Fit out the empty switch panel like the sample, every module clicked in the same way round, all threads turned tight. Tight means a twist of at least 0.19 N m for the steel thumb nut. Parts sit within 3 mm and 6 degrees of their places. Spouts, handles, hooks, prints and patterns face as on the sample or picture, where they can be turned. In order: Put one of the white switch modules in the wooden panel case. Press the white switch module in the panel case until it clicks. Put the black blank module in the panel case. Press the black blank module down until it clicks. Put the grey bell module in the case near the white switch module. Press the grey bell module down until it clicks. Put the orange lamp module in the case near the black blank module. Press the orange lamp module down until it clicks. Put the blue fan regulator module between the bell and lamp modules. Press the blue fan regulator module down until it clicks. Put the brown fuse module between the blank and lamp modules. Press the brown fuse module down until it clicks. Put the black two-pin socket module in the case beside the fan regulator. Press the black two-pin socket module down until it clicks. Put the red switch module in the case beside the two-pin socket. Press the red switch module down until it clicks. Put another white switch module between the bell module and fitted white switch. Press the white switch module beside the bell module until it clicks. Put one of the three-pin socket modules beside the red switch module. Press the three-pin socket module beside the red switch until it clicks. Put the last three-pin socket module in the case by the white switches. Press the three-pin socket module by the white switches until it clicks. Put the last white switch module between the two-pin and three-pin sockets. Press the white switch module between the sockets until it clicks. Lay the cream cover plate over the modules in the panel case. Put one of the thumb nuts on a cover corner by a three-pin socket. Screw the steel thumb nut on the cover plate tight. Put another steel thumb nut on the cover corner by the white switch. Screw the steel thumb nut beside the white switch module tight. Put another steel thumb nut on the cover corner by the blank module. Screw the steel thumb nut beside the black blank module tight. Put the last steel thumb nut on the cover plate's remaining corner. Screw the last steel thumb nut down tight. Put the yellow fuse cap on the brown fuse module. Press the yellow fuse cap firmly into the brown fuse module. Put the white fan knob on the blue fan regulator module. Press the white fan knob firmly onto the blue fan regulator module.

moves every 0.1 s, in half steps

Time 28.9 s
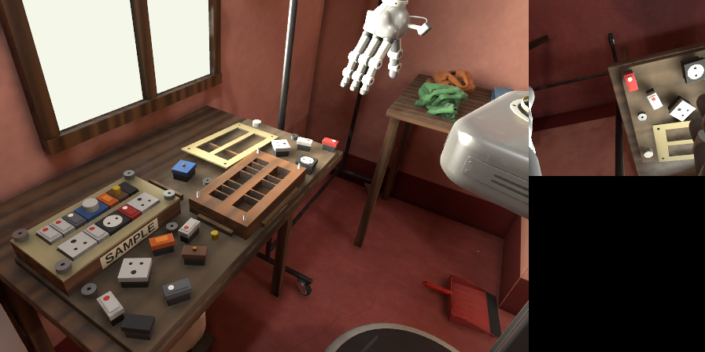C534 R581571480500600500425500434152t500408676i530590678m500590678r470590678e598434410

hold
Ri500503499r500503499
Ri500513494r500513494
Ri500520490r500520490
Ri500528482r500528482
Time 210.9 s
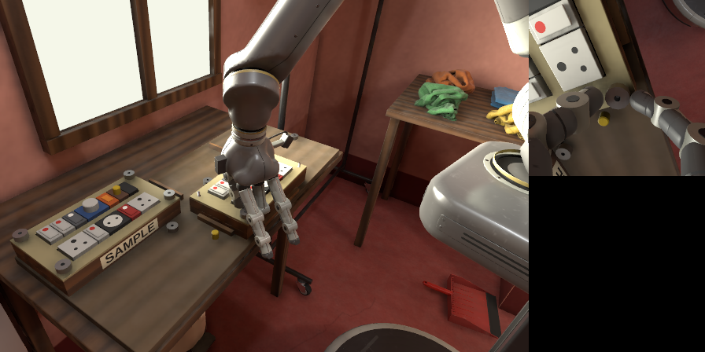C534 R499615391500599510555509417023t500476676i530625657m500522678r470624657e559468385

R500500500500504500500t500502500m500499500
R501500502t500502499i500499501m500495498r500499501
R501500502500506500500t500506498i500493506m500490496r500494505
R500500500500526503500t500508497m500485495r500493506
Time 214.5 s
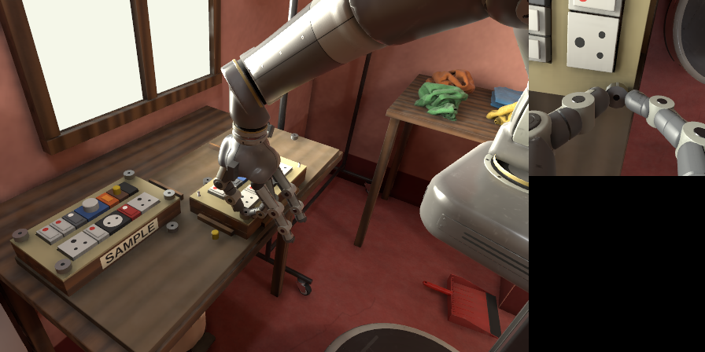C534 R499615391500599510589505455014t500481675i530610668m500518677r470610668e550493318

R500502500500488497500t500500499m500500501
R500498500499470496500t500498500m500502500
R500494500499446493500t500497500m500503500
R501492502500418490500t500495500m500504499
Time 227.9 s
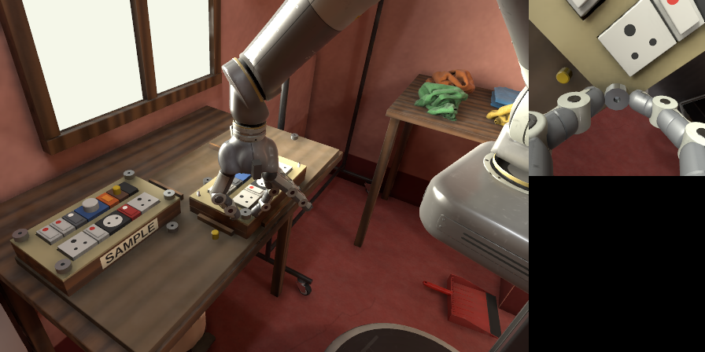C534 R499616391500600500596500528022t500476675i530623659m500521678r470625657e548483335

R501498502500504500500t500510496i500499500m500483493r500497503
R501500502500504500500t500522490i500496503m500465482r500494505
R500500500500510500500t500531484i500493506m500454472r500493506
R500498500500520500500i500493505m500456474r500492506
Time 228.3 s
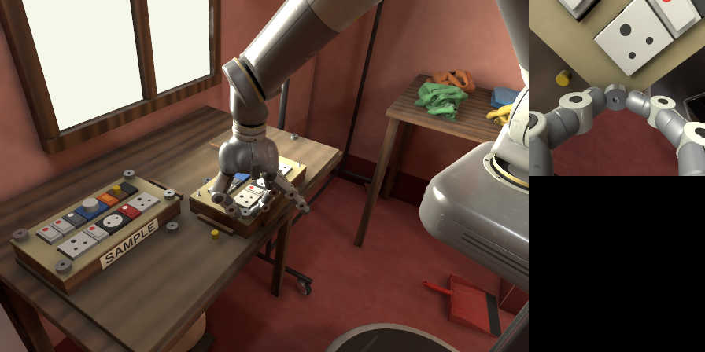C534 R499617391500600500598500522017t500478674i530615665m500518676r470619662e548483335

R500498500500532500500t500530485i500495504m500456474r500492506
R500498500500542500500i500495503r500492506
R500498500500544500500i500494504r500492505
R500498500500544500500r500492505
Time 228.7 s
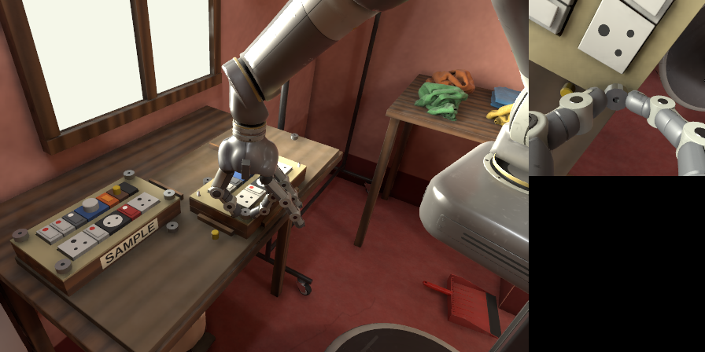C534 R499616391500600500600500492016t500479674i530608670m500518676r470609668e548486331

R500498500500536500500i500494504r500492505
R500498500501526502500r500492505
R500500500500516500500r500492505
Ri500499500r500493504
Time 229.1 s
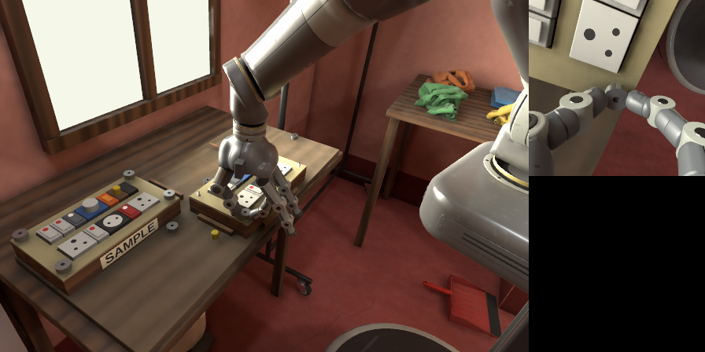C534 R499616391500600500597500476016t500479674i530604673m500518677r470601673e547489328

R501500502500502500500
hold
Ri500497501
Ri500495502r500499500
R500500500500508500500
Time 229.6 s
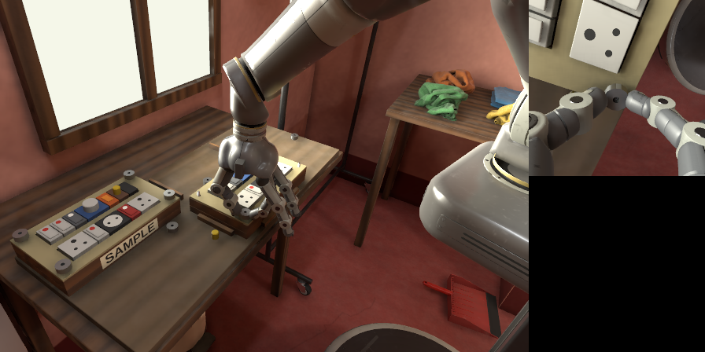C534 R499616391500600500597500476016t500479674i530602673m500518676r470597676e547488328

R500500500500514500500i500495502r500499500
R500498500500516500500i500496502r500498500
R500500500500516500500e497512490
hold
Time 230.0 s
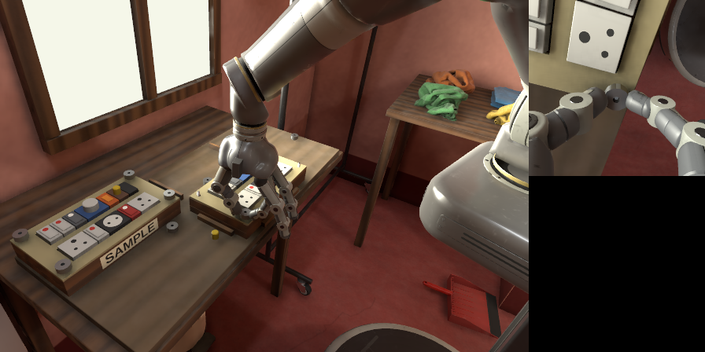C534 R499616391500600500594500467016t500479674i530596676m500518677r470594676e547490326

hold
R500500500500510500500
R500500500500516500500
R500500500500516500500
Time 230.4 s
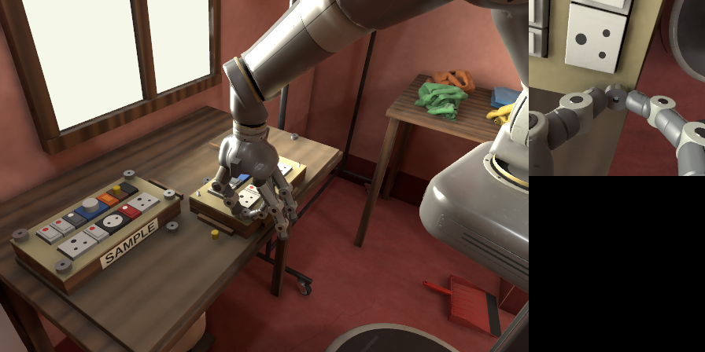C534 R499616391500600500592500462016t500479674i530595676m500518677r470594676e547491325

R501500502500514500500
R501500502500510500500
hold
hold
R500500500t500515494m500475489
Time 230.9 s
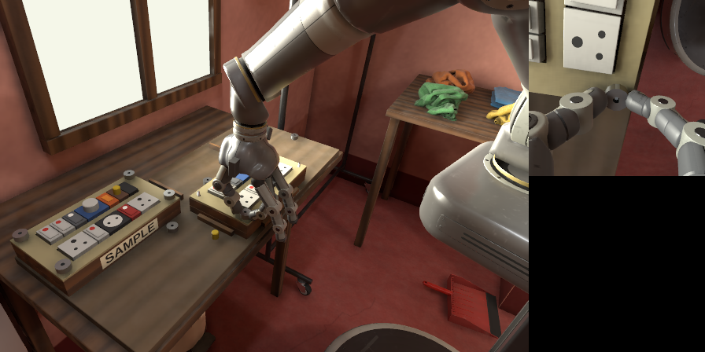C534 R499616392500600501590501457016t500479674i530595676m500518677r470594676e547491325

R500500500499504498500t500499500m500499500
Rt500498500m500501500
Rt500498500m500502500
hold
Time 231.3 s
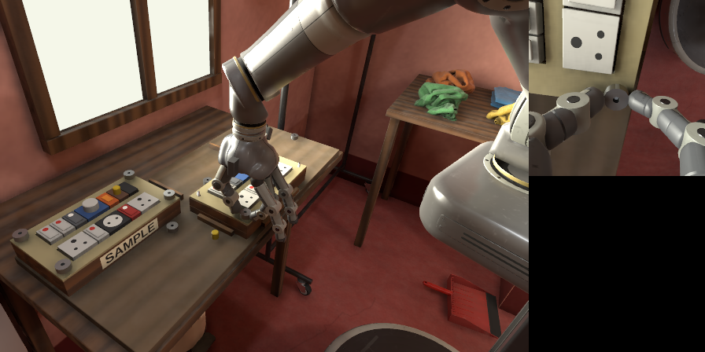C534 R499616392500600500590500456022t500476674i530595676m500521677r470594676e547492325

Ri500502499m500501500r500502499
Ri500504498r500504498
hold
hold
R500490500t500497500m500503500
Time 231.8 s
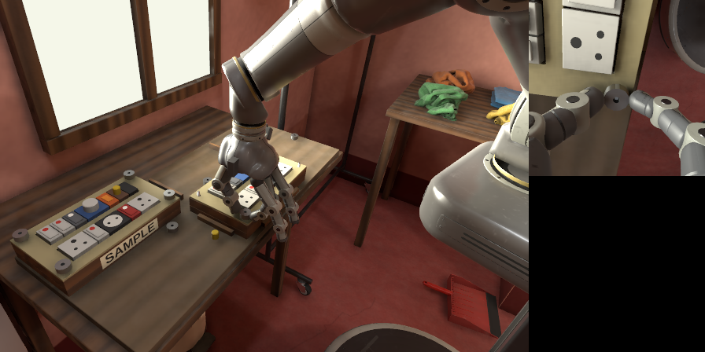C534 R499616392500600500590500455023t500476674i530598675m500522677r470598674e546492325

R500478500
R500466500498494501500i500502499r500502499
R497462500498484501500t500498501i500514492m500502500r500512494
R491470502500466500500t500498501i500516490m500502500r500515492
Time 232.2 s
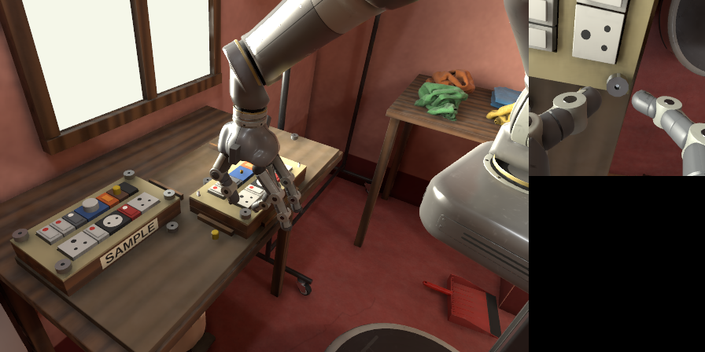C534 R499609391500600499593500464029t500473675i530605671m500525678r470604671e550487326

R484482500500446500500i500516490r500519488
R480492501497428500500i500514490r500516489
R478498502497416500500i500511492r500511491
R473498501496406501500r500507495
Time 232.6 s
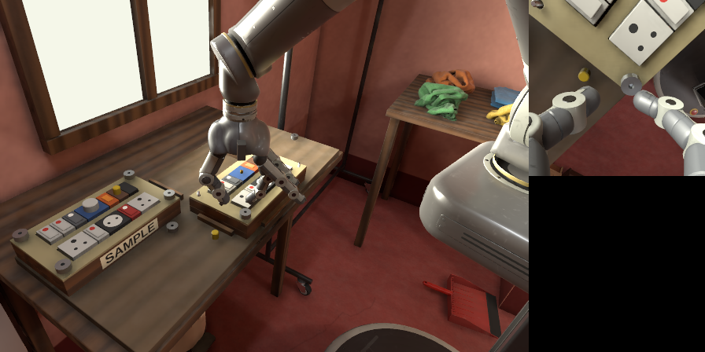C534 R494607392501600498598500521031t500472675i530623659m500526678r470622659e550481334

R470498498496402498500i500503497
R472500500496398498500t500499500r500504497
R472500500496398498500i500502498r500502498e490496542
R472498500497398497500i500504496
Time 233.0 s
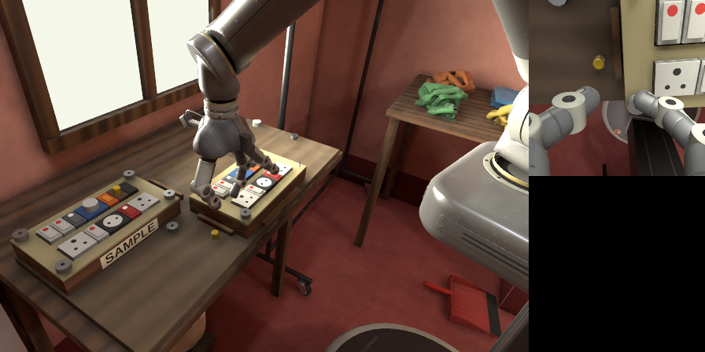C534 R488607391504600497563500578032t500471675i530622660m500526678r470625656e548479345

R470500498497396497500
R470500498499396498500r500502498
R472500500500398497500
R472500497500398497500
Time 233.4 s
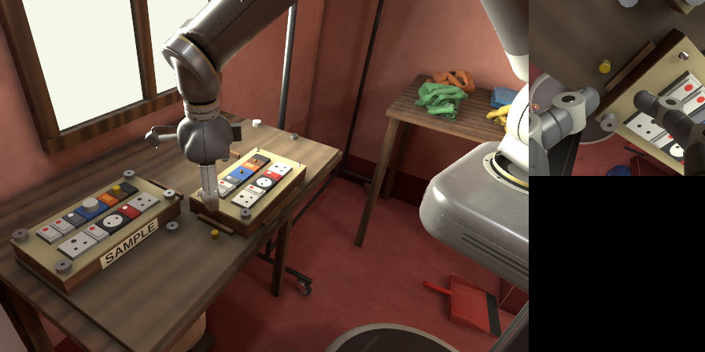C534 R481607391508600502478500598032t500471675i530622659m500526678r470622659e546479353

R472500497500398497500
R473500499502396496500
R473500499503396497500e497500515
R473500499502398499500e500496516
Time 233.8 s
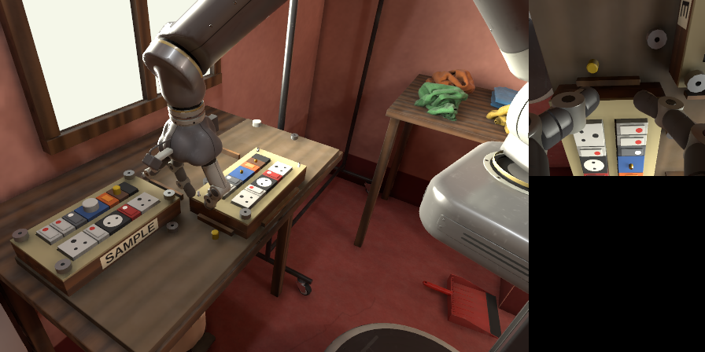C534 R475607391506599509415500552032t500471675i530622659m500526678r470622659e545479358

R475500497503398497500
R474498500504398499500
R474498500504398502500
R474498500503398503500
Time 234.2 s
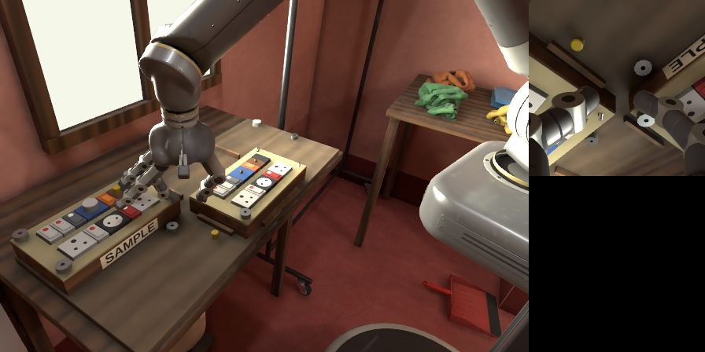C534 R469607391498599513401500486032t500471675i530622659m500526678r470622659e546477363

R474502500503398500500
R476506502504402502500
R477512500503406503500
R480522501500418503500
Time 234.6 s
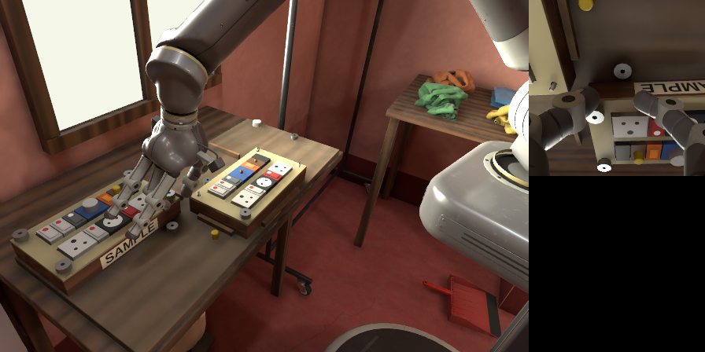C534 R463609390487599509444500417032t500471675i530622659m500526678r470622659e547476374

R484534503500432503500
R487534503500450503500
R493526501501468502500
R497512500501484502500
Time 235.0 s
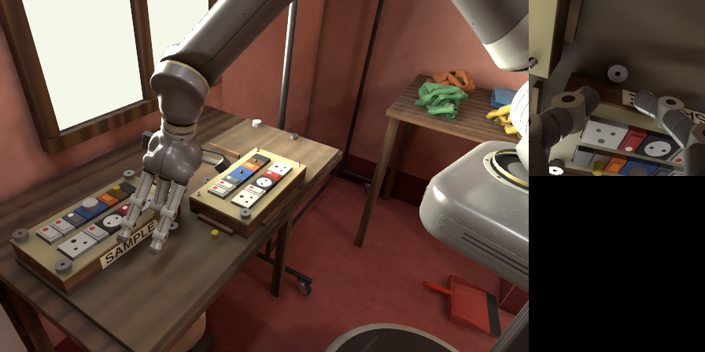C534 R461616391484599505475501403032t500471675i530622659m500526678r470622659e545480382

hold
R500500500
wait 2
R501506502
R501514502
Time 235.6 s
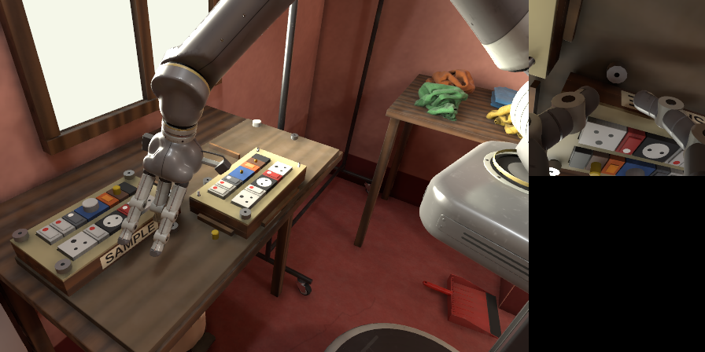C534 R461616391483598505476500403032t500471675i530622659m500526678r470622659e544481383

R501526502
R500532500498500501500
R500534500e485518497
R501532502
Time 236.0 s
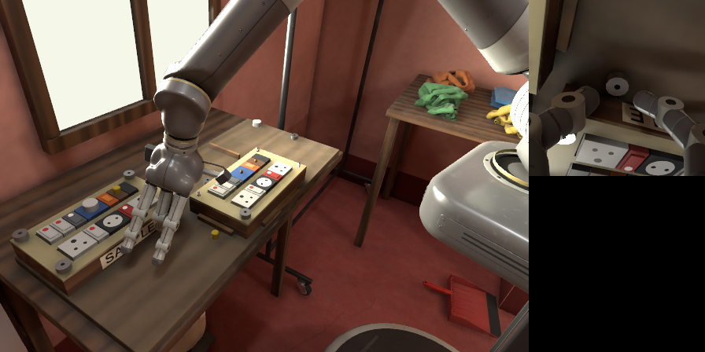C534 R461622391483598504476500403032t500471675i530622659m500526678r470622659e541484383

R500526500500500500500
R500518500
R500508500
hold
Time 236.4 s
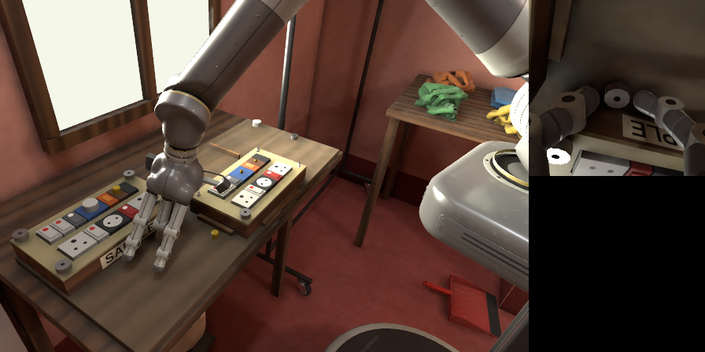C534 R460627391483598504476500403032t500471675i530622659m500526678r470622659e539487383

hold
hold
Rt500504500i500503497m500496500r500502498
hold
hold
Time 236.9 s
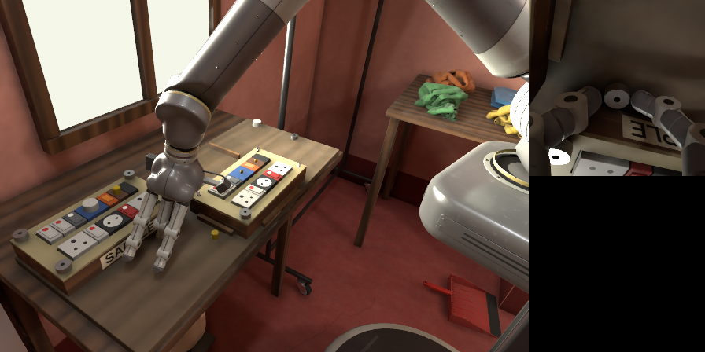C534 R461627391483598504476500403027t500474675i530621660m500523678r470621660e539487383

Rt500504500m500496500r500503497
Rt500504500m500496500
hold
Rt500501500i500503497m500497499r500503497
Rt500503499i500500499m500493498r500500499
Rt500506498i500496503m500489496r500496503
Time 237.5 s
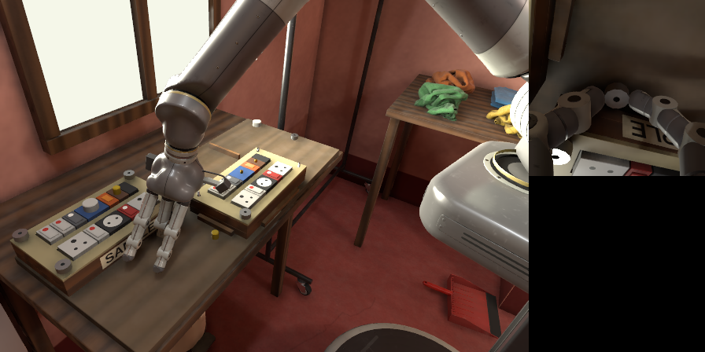C534 R461627391483598504476500403022t500476676i530620661m500521678r470620661e539486383

Ri500493505r500493505
Rt500508497i500494505m500489496r500494504
R500498500i500496503r500496503
R500488500
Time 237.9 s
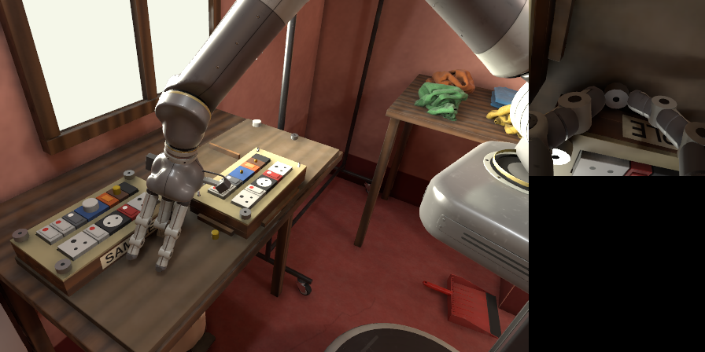C534 R461627391483598504476500403020t500477675i530610669m500520677r470607671e539486383

R500474500t500507498i500499501r500501499
R501456502
R501440502
R508434514500488500500
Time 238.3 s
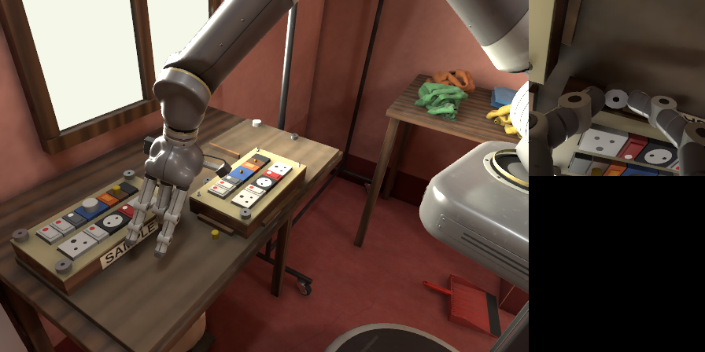C534 R461618391483598504476500403020t500477675i530608671m500520677r470604673e544481383

R522438534500468500500
R535456554499450498500
R544482567499438498500
R541500564500438500500
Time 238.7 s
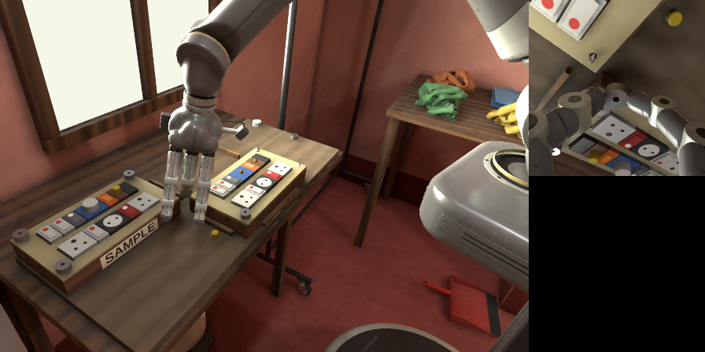C534 R469609403483598497516500401020t500477675i530607671m500520677r470603674e553475396

R533508551500450500500
R521508532500468500500
hold
hold
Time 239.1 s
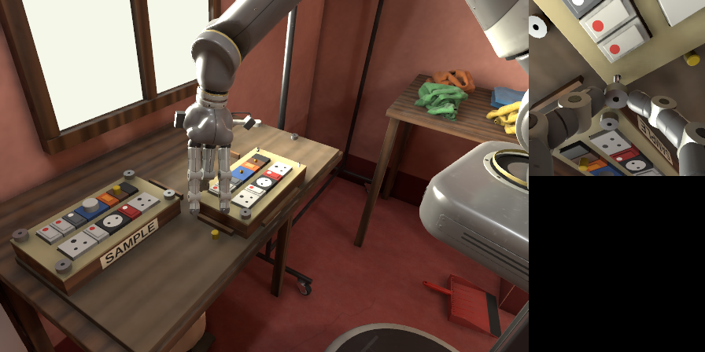C534 R472610409483598494536500407020t500477675i530607671m500520677r470603674e558477405

R502500499
hold
hold
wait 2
R500502500
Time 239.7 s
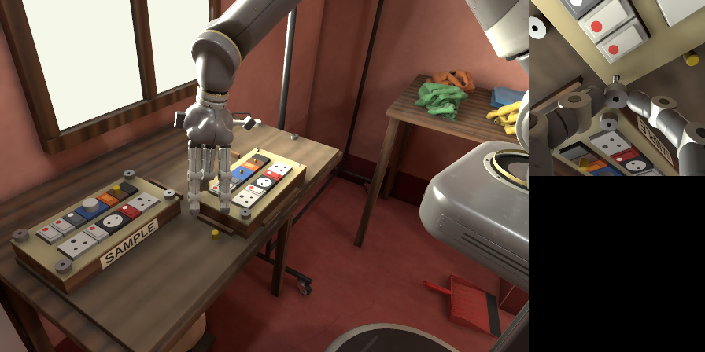C534 R473610409483598494535500406020t500477675i530607671m500520677r470603674e557476405

R497504500
R497508500501500502500
R500510500
R502512499
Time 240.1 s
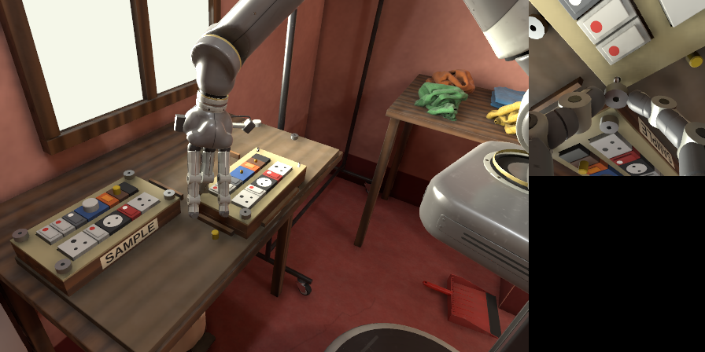C534 R472612409483598494535501406020t500477675i530607671m500520677r470603674e557477405

R500514500
R500514500
R500510500
R500506500
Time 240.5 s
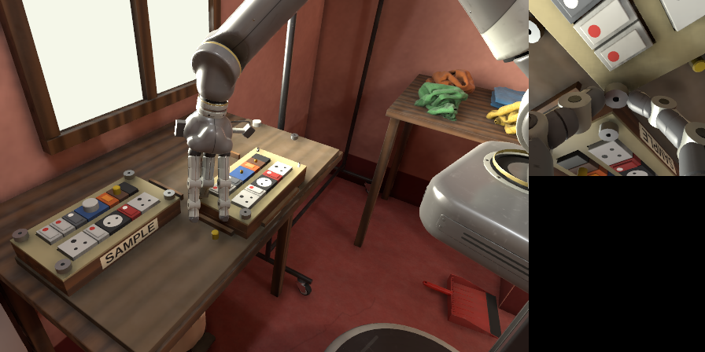C534 R472615408483598494535501406020t500477675i530607671m500520677r470603674e555479406

R500506500
hold
hold
R500500500500496500500t500506498i500501500m500492498r500504498
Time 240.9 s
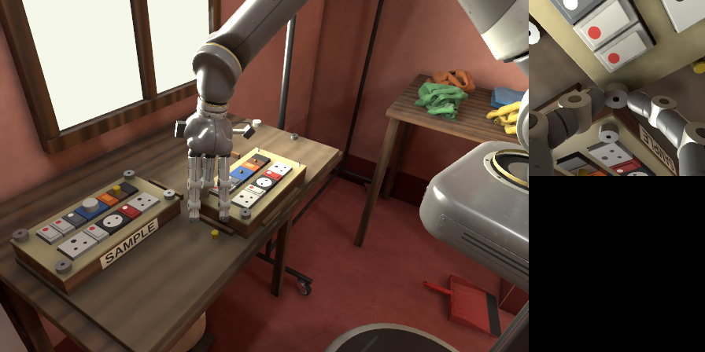C534 R472615409483598494535501406020t500477675i530607671m500520677r470603674e555479406

R500498500500492497500t500502499m500497499r500502499
R499492498502488490500t500499500m500501500r500499500
R497488500506486485500t500498500i500500501m500502500r500498501
R497488500506484485500t500498500i500498502
